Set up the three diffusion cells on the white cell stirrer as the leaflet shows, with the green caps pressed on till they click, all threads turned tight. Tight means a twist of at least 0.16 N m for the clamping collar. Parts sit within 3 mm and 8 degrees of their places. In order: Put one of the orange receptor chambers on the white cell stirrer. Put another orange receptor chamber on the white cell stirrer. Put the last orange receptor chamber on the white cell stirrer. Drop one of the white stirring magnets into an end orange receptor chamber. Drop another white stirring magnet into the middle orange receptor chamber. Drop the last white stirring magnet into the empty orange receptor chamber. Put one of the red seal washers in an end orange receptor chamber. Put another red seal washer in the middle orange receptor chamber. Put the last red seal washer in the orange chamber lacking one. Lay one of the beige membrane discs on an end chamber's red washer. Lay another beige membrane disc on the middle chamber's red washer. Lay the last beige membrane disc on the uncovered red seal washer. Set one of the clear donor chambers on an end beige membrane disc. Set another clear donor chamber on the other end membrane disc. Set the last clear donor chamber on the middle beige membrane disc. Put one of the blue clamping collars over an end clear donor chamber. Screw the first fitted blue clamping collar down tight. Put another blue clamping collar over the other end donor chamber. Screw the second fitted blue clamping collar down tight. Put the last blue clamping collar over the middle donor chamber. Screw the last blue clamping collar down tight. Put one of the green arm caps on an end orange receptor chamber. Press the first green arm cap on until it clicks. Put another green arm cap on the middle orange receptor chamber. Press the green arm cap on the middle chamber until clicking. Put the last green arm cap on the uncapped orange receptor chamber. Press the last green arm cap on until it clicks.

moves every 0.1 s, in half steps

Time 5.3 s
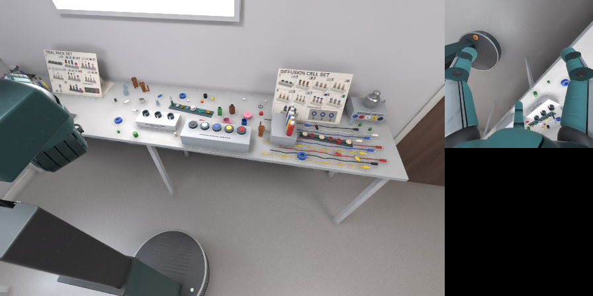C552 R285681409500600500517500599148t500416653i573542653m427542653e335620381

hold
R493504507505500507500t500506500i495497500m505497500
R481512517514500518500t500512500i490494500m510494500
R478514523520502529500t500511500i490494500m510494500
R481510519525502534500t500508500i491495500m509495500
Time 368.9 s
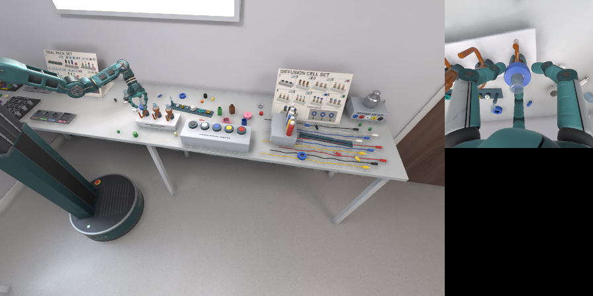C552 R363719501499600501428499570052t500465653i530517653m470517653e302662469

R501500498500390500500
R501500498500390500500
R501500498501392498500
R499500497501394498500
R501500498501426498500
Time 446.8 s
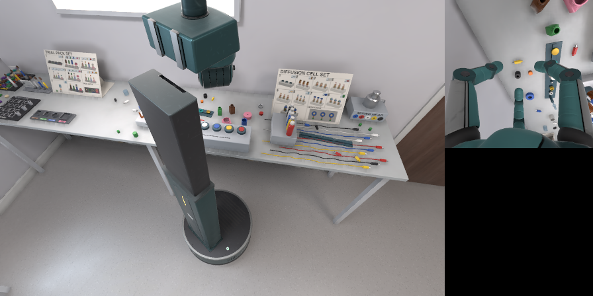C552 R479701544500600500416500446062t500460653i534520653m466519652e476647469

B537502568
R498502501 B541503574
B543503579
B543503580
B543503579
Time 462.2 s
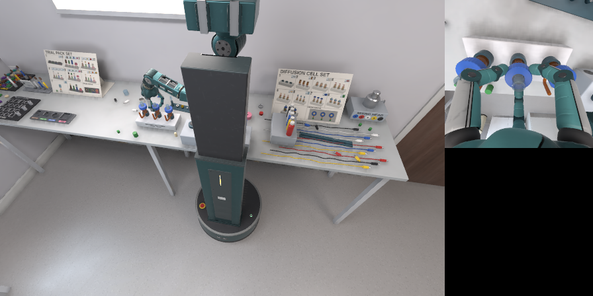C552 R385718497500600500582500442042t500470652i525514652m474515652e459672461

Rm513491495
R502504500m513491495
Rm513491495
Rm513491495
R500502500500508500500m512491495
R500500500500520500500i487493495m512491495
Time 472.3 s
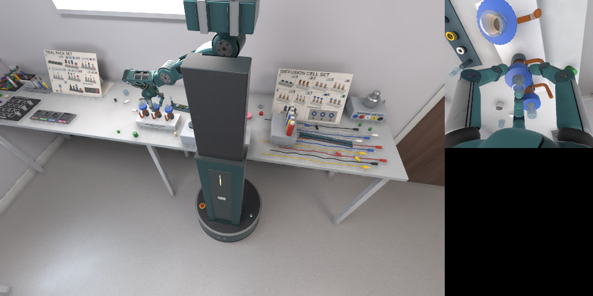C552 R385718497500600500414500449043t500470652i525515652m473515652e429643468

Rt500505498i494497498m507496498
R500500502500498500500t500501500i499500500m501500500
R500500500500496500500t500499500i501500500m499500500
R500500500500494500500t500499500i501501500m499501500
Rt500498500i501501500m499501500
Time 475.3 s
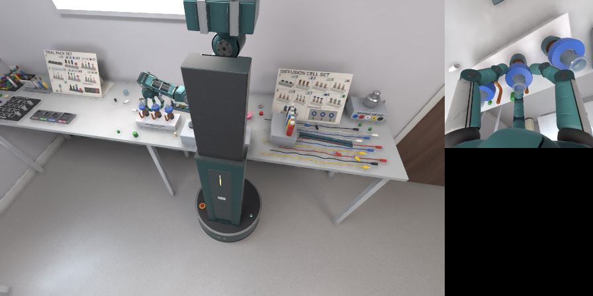C552 R385719497500600499526499404045t500470652i526515653m473516652e451668460

R498500502502612500500t500511497i488493495m515491495
R498500500500612500500
R498500500500610500500
R500498502500602498500
R500498502500594498500
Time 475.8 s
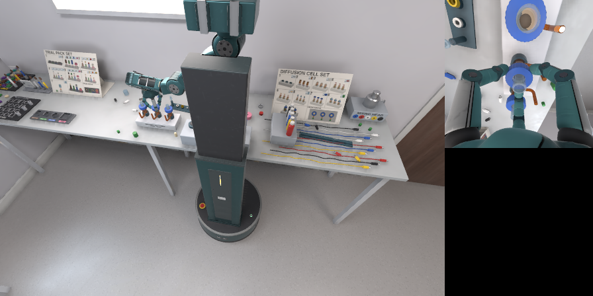C552 R385719497500600500435500424042t500471652i526515652m474515652e435653464

R500498502500572500500
R500498502500538500500
hold
hold
hold
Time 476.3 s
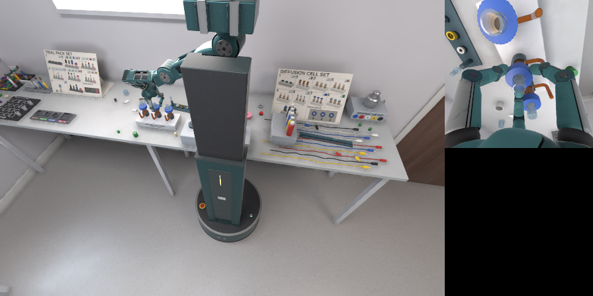C552 R385719497501600500414501449042t500471653i525515652m474515653e429642468

Rt500505498i493496498m508496497
R500498500500498500500t500501500i499500500m501500500
R500498500500496500500t500499500i501500500m499500500
R500500500500494500500t500499500i501501500m499501500
R500500500500494500500t500498500i502501500m499501500
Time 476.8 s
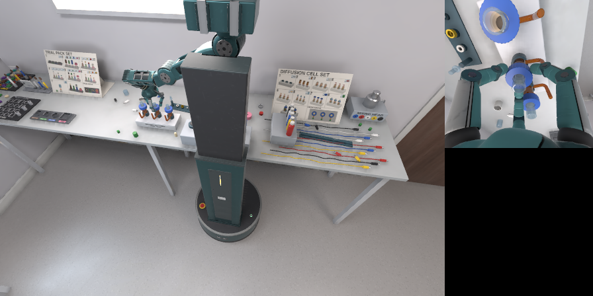C552 R384718498501600500416501446047t500469653i527516652m472516653e429643468

R500500500500488500500t500497500i502501500m498501500
R500500498500458502500t500497500i503502500m498501500
R500502498500424502500i502501500
R504502498500402500500
R502500500500394500500t500499500
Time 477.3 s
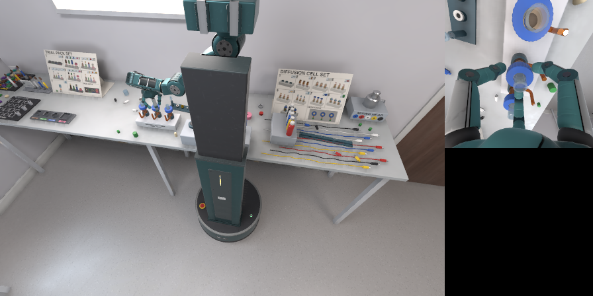C552 R384719498500600500457500410052t500466653i530517652m470517653e438656463

R502500500500390500500
R502500500500390500500
R502500500500390500500
R502500500500390500500
R502500500500390502500
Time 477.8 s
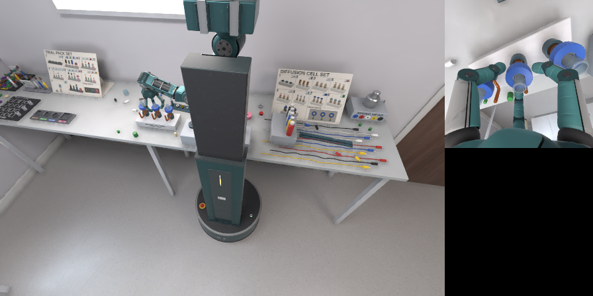C552 R385719497501600500552499414053t500465653i530517652m470517653e453669460

R502500500500394502500
R502500502500426502500
R500500502500468500500
R500500500500492500500
hold
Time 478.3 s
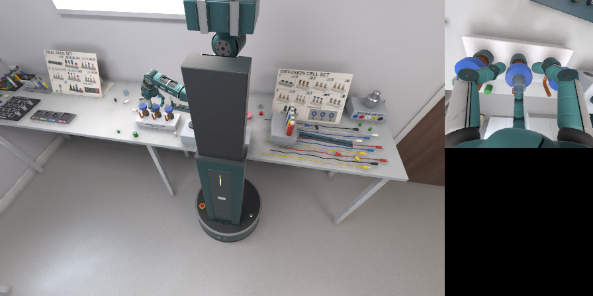C552 R385718497500600500583500444053t500465653i530517652m470517653e459672461

R500500500
Rt500503499i499499500m503498499
R500500500500502500500t500506499i496498500m506497499
R502500500500508500500t500506500
R502500500500540500500t500505500i496498500m501499500
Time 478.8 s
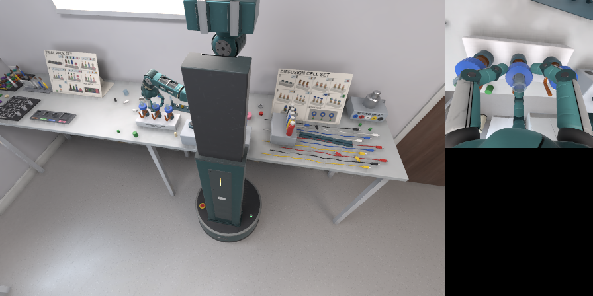C552 R385718497500600500580500440046t500469653i528516653m473516653e459672461

R502500500500580498500t500501500i499499500m502499500
R500502500500604498500t500504498i494497498m507496498
R500502500500612500500t500508497i490494496m512493496
R500502500502612500500t500510496i488493495m514492494
R498500500502612500500
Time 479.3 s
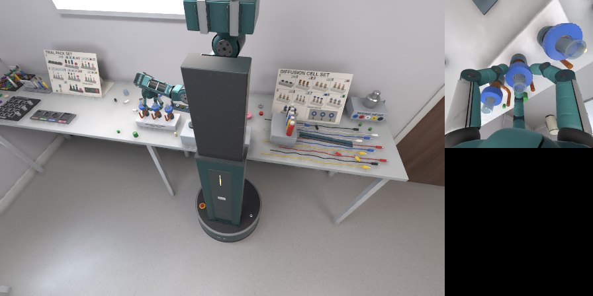C552 R385719497500600500501500400043t500470652i526515652m474515652e449666460

R498500500500612498500
R498500502500612500500m512493495
R500498502500604500500
R500498502500594500500
R500498502500578498500
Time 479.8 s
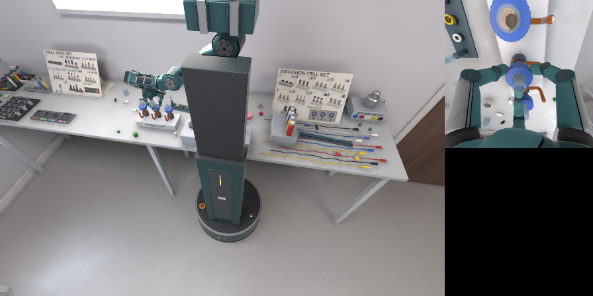C552 R385719497500600500421500438043t500470652i526515652m474515652e433649465

R500498502500546498500
hold
hold
hold
R502500500502498502500t500506498i493496498m508495497
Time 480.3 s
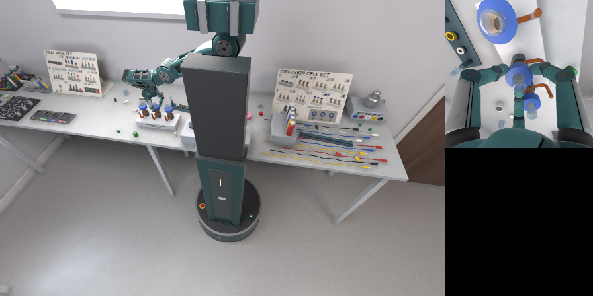C552 R384719497501600499414500449043t500470652i526515652m474515652e428641468

R502500500502496500500t500501500i498499500m502499500
R500500500500494500500t500499500i501500500m499500500
Rt500499500i501501500m499501500
R500500500500496500500t500498500i501501500m499501500
R500500500500488500500i502501500m498501500
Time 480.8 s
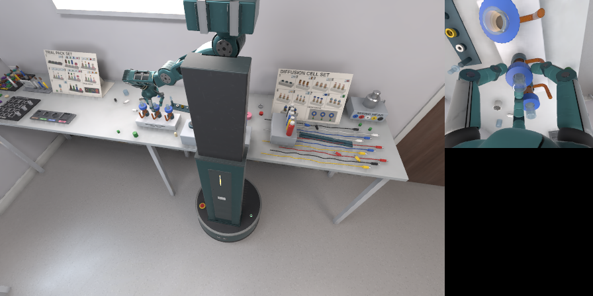C552 R384719498500600500416500445048t500468652i528516652m472516653e430643468

R500500500500456500500
R500500500500424500500
R502500498500402500500
R502500498500394502500t500499500
R504500498500390500500
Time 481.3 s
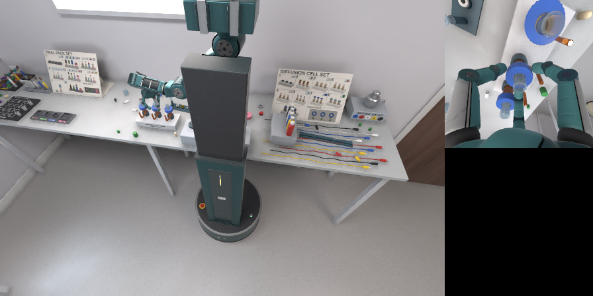C552 R384719497500600499476499403051t500467652i530517652m471517653e441659462

R502500500500390500500t500499500
R502500502500390500500t500499500m499500500
R500500502500390502500
R502500500500390502500
R502500500500394500500
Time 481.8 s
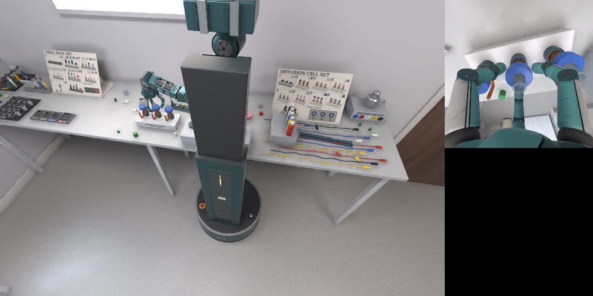C552 R385719497501600500567499426052t500466652i530517652m470517653e456670460

R502500502500426500500
R500500502500466502500
hold
R500500500
Rt500502500i499499500m502499500
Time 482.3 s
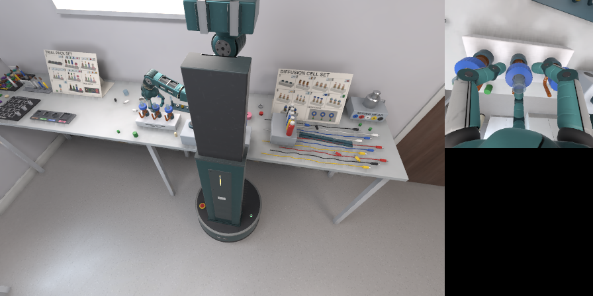C552 R384719498500600500583500444052t500466652i530517652m470517653e459672461

R500500500500502500500t500505500i496498500m505497500
R502500500500508500500t500505500
R502500500500540498500t500505500i496498500m502499500
R502500500500580498500t500502499i498499499m504498498
R498502498500604500500t500506498i494496498m509495497
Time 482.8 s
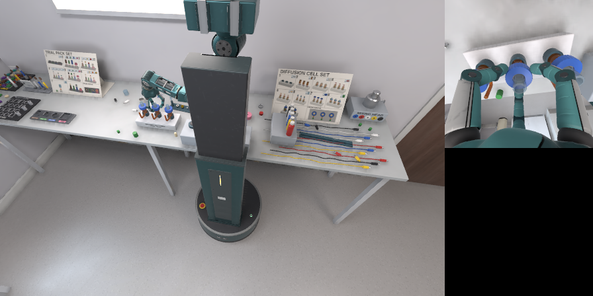C552 R385719498501600499556499417045t500470653i527515652m473516653e456671460

R498500500502612500500t500509497i489494496m514492495
R498500500502612500500t500510497i488493496m514492495
R498500500502612500500
R498500502500612500500
R498498502500612500500
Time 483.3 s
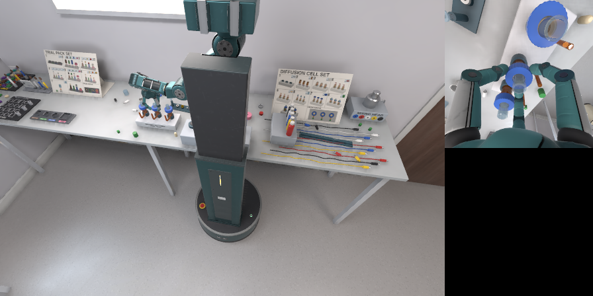C552 R385719497500600500462500408043t500471652i526515652m474515652e443661461

R500498502500604498500
R498498502500594498500
R498498502500578500500
R500498502500546500500
hold
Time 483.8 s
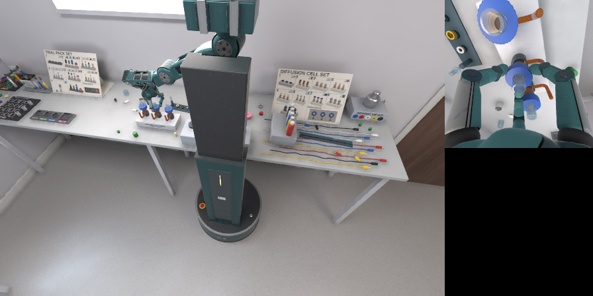C552 R385719497501600500414501449043t500471652i526515652m474515652e429642468

hold
R500500500500500502500
hold
hold
hold
R500500500500498500500t500506498i493496498m508495497
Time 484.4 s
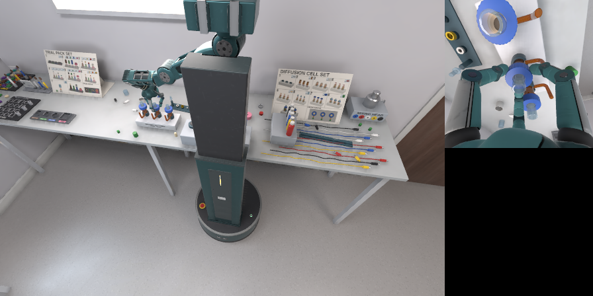C552 R385719497500600500414500449043t500471652i526515652m474515652e429642468

R500500500500496500500t500501500i498499500m502499500
R500500500500496500500t500499500i501500500m499500500
R500498502500496500500t500499500i501501500m499501500
R500500500500496500500t500498500i502501500m499501500
R500500500500488500500t500498500i502501500m498501500
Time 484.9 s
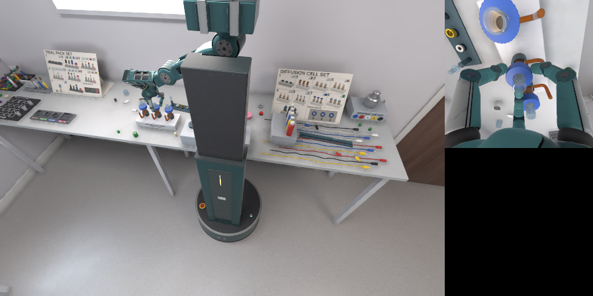C552 R384719497501600500416500445048t500468653i528516652m472516653e429643468

R500500500500456500500t500497500i502501500
R502500500500422500500
R502502498500402502500
R502500498500394502500
R502500498500392500500
